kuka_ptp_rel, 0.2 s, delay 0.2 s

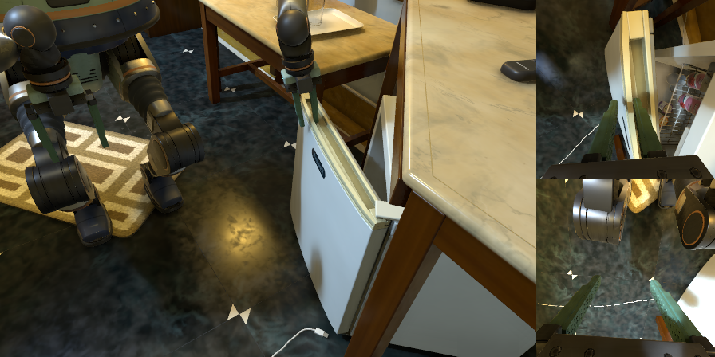R joints 19 19 -54 122 29 -116 65, 274 -77 261, 0 0 -100, 0 100 0, 80. L joints 20 68 -48 105 47 -73 13, 361 423 213, 10 22 -97, 39 89 24, 24. Torso joints 82. Camera 941 -74 702, -62 41 -67, 53 85 2

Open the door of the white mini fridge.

L: PTP_REL {A1 1.47, A2 -7.05, A3 -0.37, A4 1.38, A5 -2.44, A6 -7.03, A7 11.30}
L: GRIP(23.7)
